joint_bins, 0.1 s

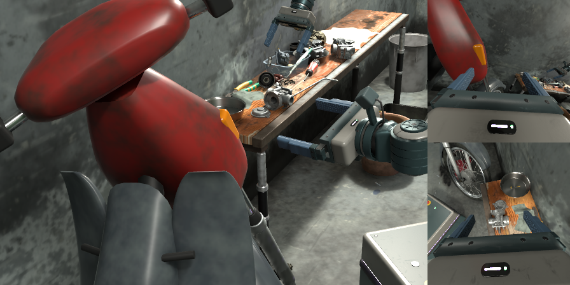R joints -27 56 65 -52 44 -104, 339 -644 693, 55 38 -74, 59 -80 3, 110. L joints 3 12 80 101 -59 100, 582 166 815, 54 -84 -7, -80 -54 26, 110. Torso joints 792. Camera 939 1084 1264, -18 -88 -44, -97 23 -5

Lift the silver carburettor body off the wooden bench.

128 128 128 128 128 128 255 128 128 128 128 128 128 255 121
